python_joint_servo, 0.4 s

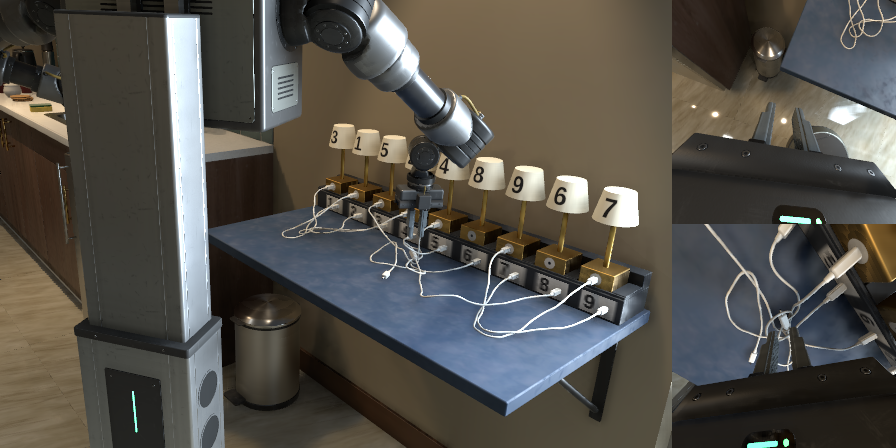R joints 44 32 -44 66 -83 -40 77, 543 -338 89, 5 3 -100, 46 -89 0, 17. L joints 30 73 -66 130 -29 -41 89, 411 332 199, 53 -22 -82, -39 -92 0, 25. Torso joints 924. Base. Camera -891 -546 604, 91 26 -33, 29 -96 3
right.servo_j([0.760, 0.566, -0.762, 1.156, -1.449, -0.698, 1.335])
right.gripper.move(0.017)
left.servo_j([0.530, 1.267, -1.156, 2.268, -0.506, -0.717, 1.545])
left.gripper.move(0.025)
torso.move(0.924)
base.move(0.000, 0.000, 0.000)

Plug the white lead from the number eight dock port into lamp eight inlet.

right.servo_j([0.550, 0.747, -0.729, 1.476, -1.107, -0.610, 1.247])
right.gripper.move(0.020)
left.servo_j([0.532, 1.267, -1.156, 2.266, -0.508, -0.712, 1.546])
